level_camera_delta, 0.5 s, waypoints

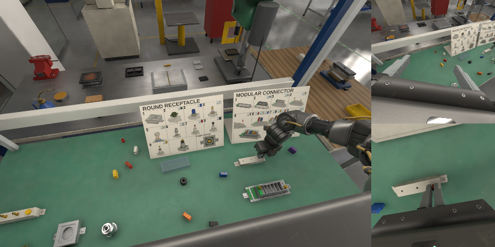R 392 778 394, 0 100 0, 98 0 19, 6. L -547 356 81, 26 49 83, 92 13 -36, 110. Base. Head -11 52. Camera 830, 0 79 62, 100 0 0

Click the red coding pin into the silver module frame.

R500467500500500500494 L500500500 B500500500
